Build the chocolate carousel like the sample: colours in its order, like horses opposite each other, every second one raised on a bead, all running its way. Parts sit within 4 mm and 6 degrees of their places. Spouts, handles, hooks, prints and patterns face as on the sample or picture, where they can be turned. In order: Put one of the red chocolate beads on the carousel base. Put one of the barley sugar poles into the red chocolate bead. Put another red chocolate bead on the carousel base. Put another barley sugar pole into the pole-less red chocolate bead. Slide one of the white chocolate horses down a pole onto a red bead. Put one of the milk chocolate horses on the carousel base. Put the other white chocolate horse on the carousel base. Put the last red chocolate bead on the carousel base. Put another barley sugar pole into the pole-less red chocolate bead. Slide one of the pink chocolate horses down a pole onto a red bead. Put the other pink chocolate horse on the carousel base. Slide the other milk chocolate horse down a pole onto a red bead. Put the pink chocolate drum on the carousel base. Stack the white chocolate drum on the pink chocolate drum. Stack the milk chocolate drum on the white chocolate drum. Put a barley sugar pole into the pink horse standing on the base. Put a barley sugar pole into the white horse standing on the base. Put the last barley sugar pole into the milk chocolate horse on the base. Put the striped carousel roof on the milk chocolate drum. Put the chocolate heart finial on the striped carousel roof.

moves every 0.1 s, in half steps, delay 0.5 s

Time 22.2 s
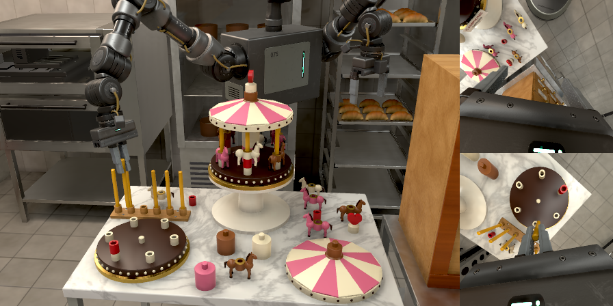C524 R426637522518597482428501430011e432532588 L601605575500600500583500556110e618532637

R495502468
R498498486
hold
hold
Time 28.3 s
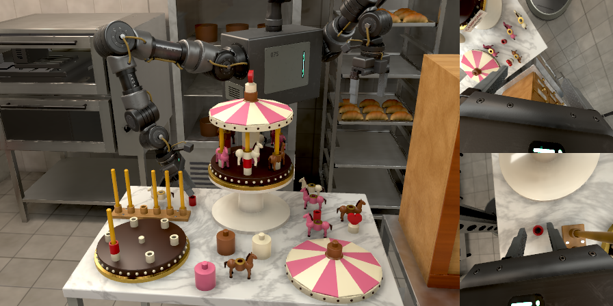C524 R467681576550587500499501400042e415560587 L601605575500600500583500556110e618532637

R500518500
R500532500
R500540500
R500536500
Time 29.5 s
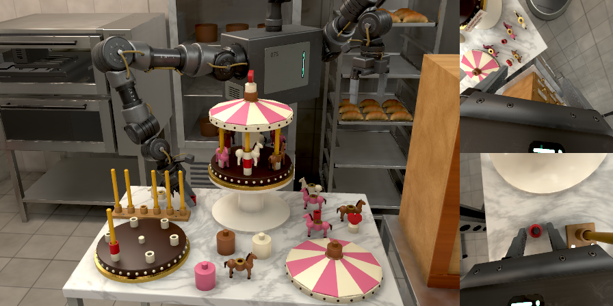C524 R467690575550587500499500400042e413570585 L601605575500600500583500556110e618532637

hold
hold
R502482500500500500497
R502460500
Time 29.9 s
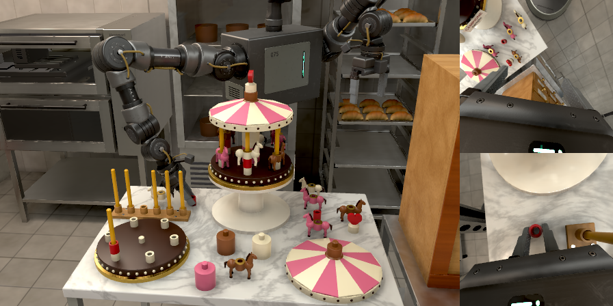C524 R467690575550587500499500400024e413570585 L601605575500600500583500556110e618532637

R500426500
R500400502
R502382502e537378535
R502378500e545376543
R502378496e549382553
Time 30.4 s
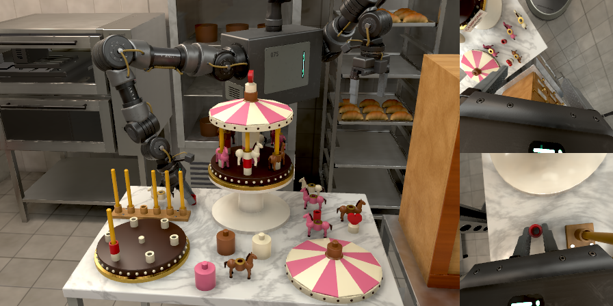C524 R467688575550587500499500400023e413569585 L601605575500600500583500556110e618532637

R500382488e549394557
R495402460e545422541
R491424428e534456517
R486464400e514498480
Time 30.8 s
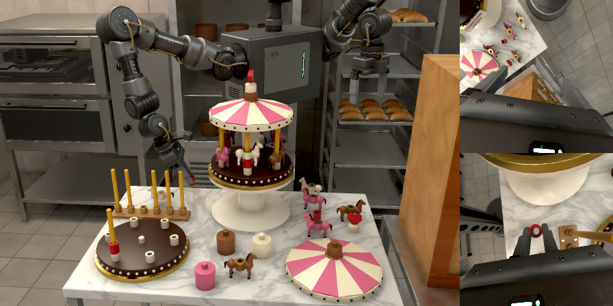C524 R467668576550587499499500400023e418550590 L601605575500600500583500556110e618532637

R484498384e499530452
R484522380500502498500e493552436
R484530380
R484532384
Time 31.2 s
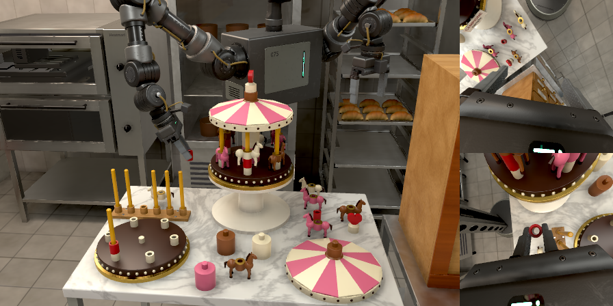C524 R467646570550587499499500400023e427528600 L602605576500600500583500556110e618532637

R486532384
R486538388
R486548390
R486564402
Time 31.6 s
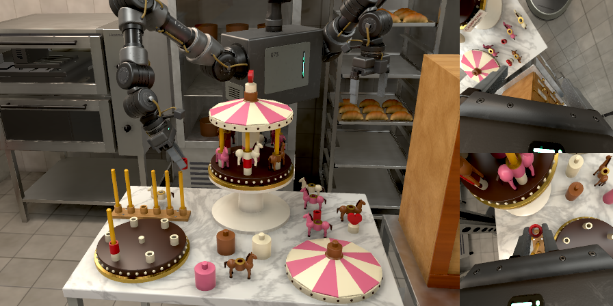C524 R464645547550586500499501400023e429532593 L601605575500600500583500556110e618532637

R489576418
R491580446
R494572472
R498552490
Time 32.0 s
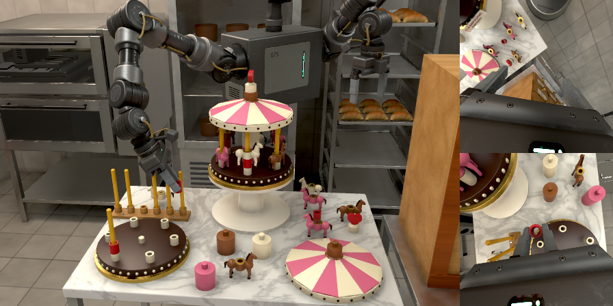C524 R462652524550586500499501400023e429546579 L602605575500600500583500556110e618532637

R500534498
R500516500
hold
hold
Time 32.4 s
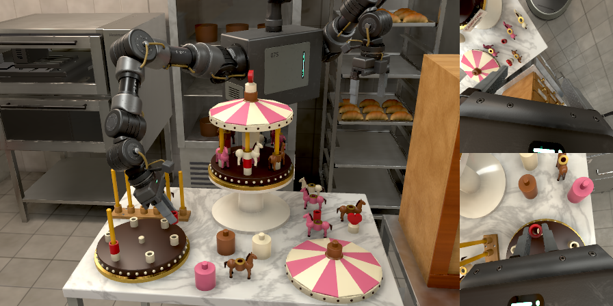C524 R460667509551586500499501400023e432564566 L601605575500600500583500556110e618532637

hold
R500506500
R500512500500500502500
R500514500
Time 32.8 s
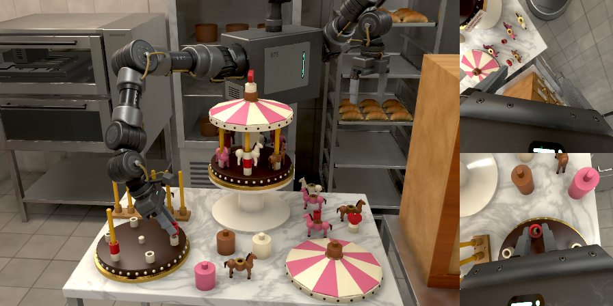C524 R460673508550586499499500400023e433570564 L601605575500600500583500556110e618532637

R500512500
R500508500
hold
hold
hold
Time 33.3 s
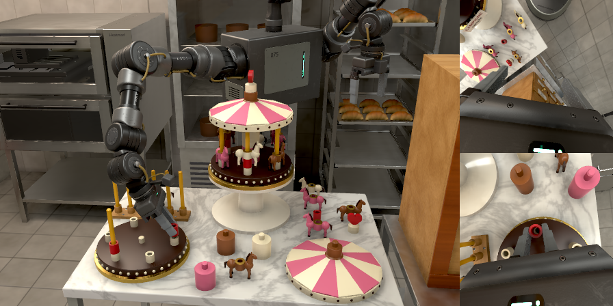C524 R460674508550587499499500400023e433571563 L601605575500600500583500556110e618533637

hold
hold
R500500500500500500513
hold
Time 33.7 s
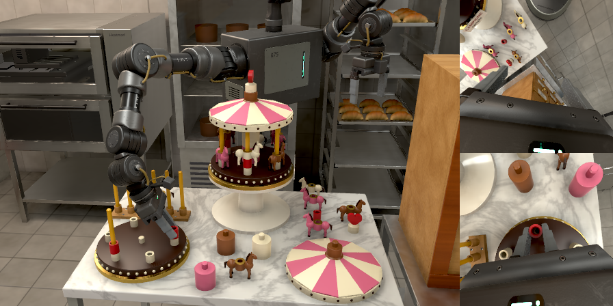C524 R460676508550587499499500400023e434572563 L601605575500600500583500556110e618532637

hold
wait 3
R500484502
R500464502
R502432502
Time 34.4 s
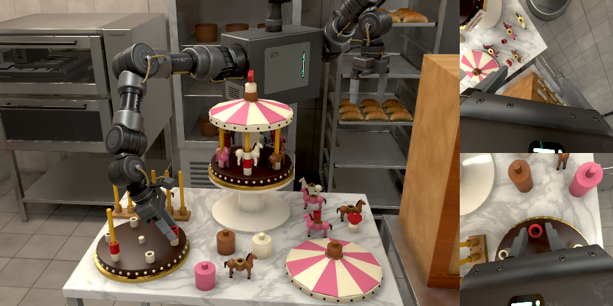C524 R460676508550587499499500400036e434572563 L601605575500600500583500556110e618533637

R502408508500500500494
R500396528500500504500
R493402552500500508500
R489424580500500512500
R484450600502500514500
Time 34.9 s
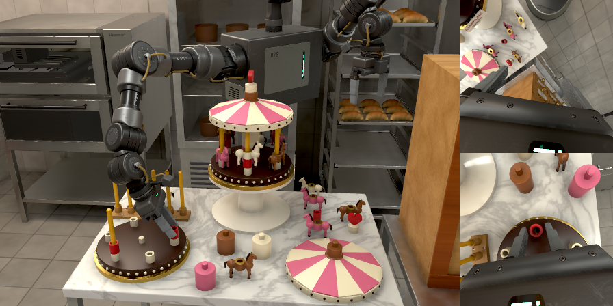C524 R460673508550587499499500400036e433570564 L601605575500600500583500556110e618532637

R482472612502500516500
R482486614504498518500
R484494614504498518500
R486496608502500518500
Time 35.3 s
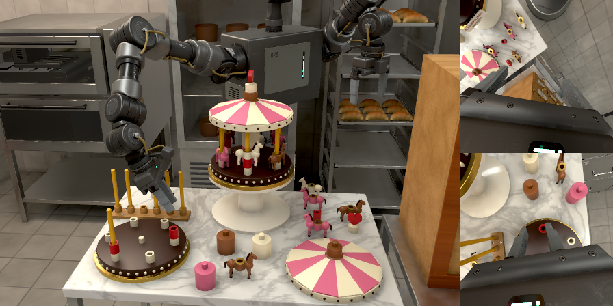C524 R459654513547588498498499400036e432553572 L602605575500600500583500556110e618533637

R488498594502500514500
R489504576502500512500e516468522
R491510550
R496512528502498504500
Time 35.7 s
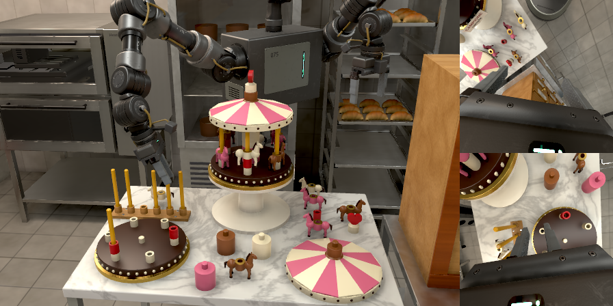C524 R455647534538593498498499400030e432536584 L601605575500600500583500556110e618533637

hold
hold
hold
hold
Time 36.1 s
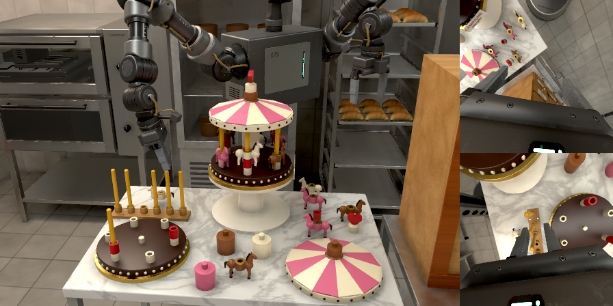C524 R452647553528596498498499400030e435527593 L602605576500600500583500556110e618532637

R500514502
R500530500
R500548498500502502500
R500558498
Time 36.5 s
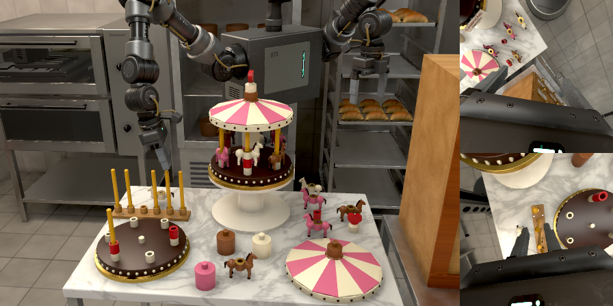C524 R451648557526596499499500400030e435526593 L601605575500600500583500556110e618532637

R500550500
R500532502
R500514502500500500500
hold
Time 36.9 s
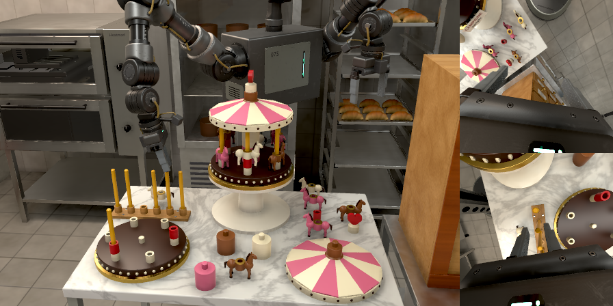C524 R451651557526596499499500400030e434528591 L602605576500600500583500556110e618532637

hold
R500500500500500500479
hold
hold
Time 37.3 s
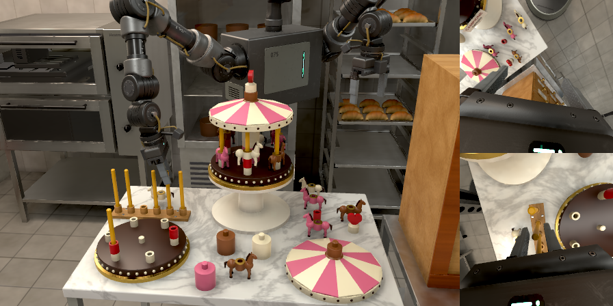C524 R451661556525597499498500400030e431535586 L601605575500600500583500556110e618532637

hold
hold
hold
R500498500500500500497
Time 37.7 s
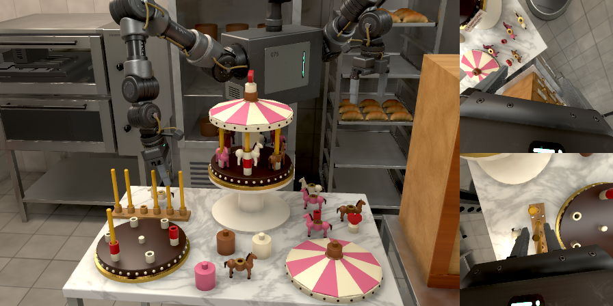C524 R451661557526597499498500400030e431536586 L602605575500600500583500556110e618532637

hold
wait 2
R502484502
R502464500
R502434500
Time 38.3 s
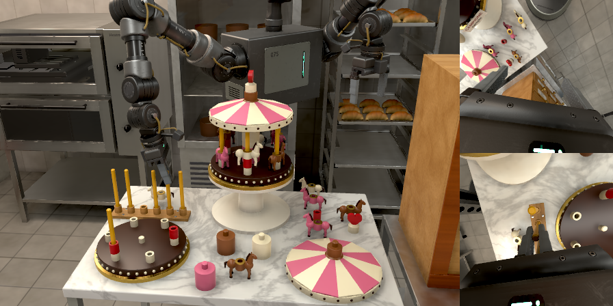C524 R451661556526597499498500400011e431536586 L602605575500600500583500556110e618532637

R502410494
R504402474e519448548
R509412448e495478540
R513442420e478516506
R516472398e491534464
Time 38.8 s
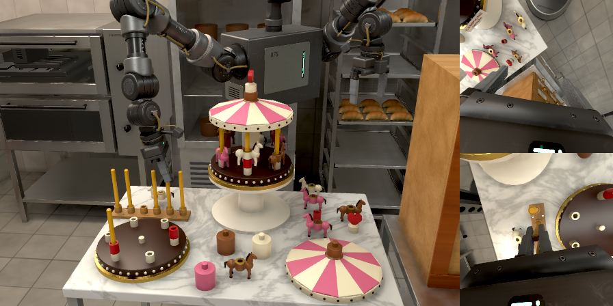C524 R451658556526597499498500400011e432533587 L601605575500600500583500556110e618532637

R516500388
R518514386500498500500
R520518392
R520516400
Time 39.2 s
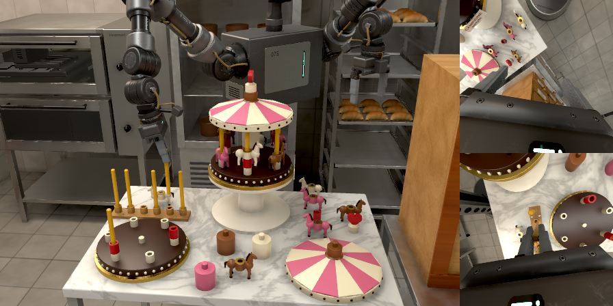C524 R452640552525597499498500400011e435524597 L602605576500600500583500556110e618532637

R516514414
R511512430
R507510452
R505506470
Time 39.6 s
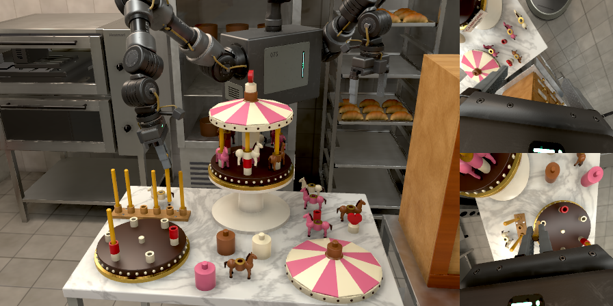C524 R456638530526597500499501400011e436531586 L601605575500600500583500556110e618532637

R504502486
hold
hold
R500498502
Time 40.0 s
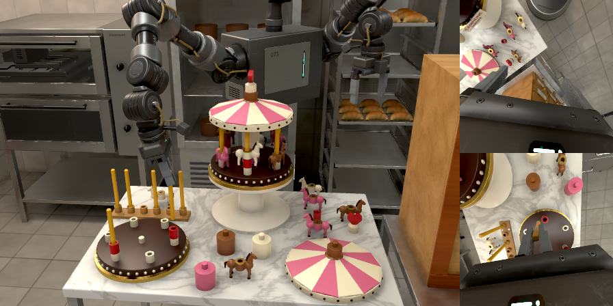C524 R460640512526597500499501400011e443539572 L602605575500600500583500556110e618532637

hold
R500504500
R498512500
R498522500
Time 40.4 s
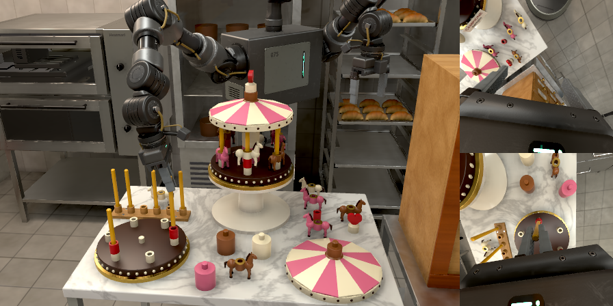C524 R461641508526597500499500400011e445541569 L602605575500600500583500556110e618532637

R500534500
R500544500
R500548502
R498546502
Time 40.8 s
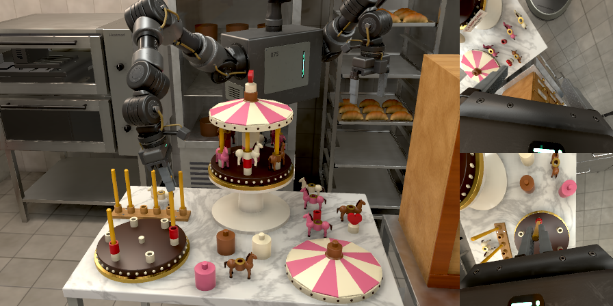C524 R460642508526597500499500400011e444541569 L601605575500600500583500556110e618532637

R500534502
R500522500
hold
hold
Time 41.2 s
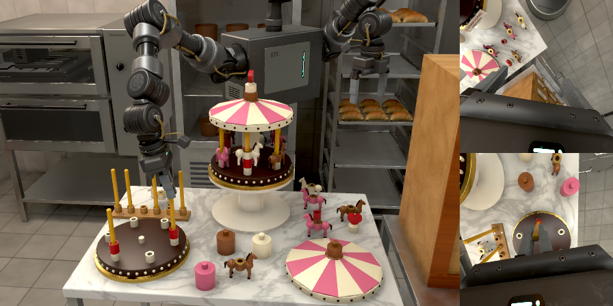C524 R460648508526597500499500400011e444545567 L601605575500600500583500556110e618532637

hold
R500498500500500500513
hold
hold
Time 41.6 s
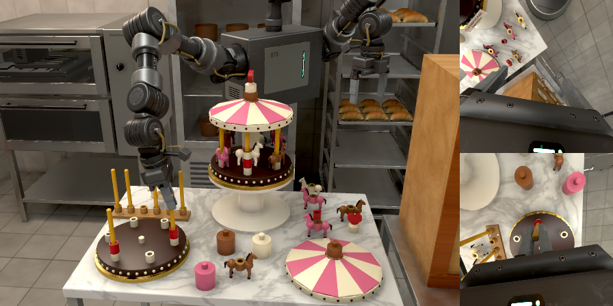C524 R460656508526597500499500400011e443550565 L601605575500600500583500556110e618532637

hold
hold
hold
R500486502500500500520
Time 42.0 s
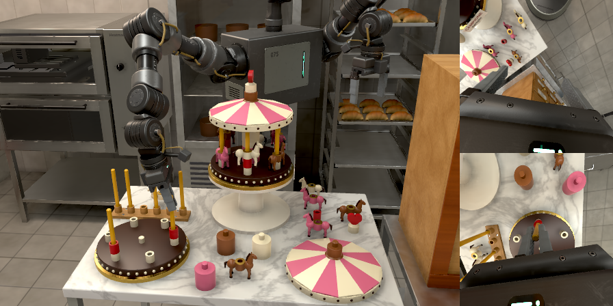C524 R460656508526597500499500400018e443550565 L602605575500600500583500556110e618532637

R500466502
R502434502
R504412508
R506404528500498498500
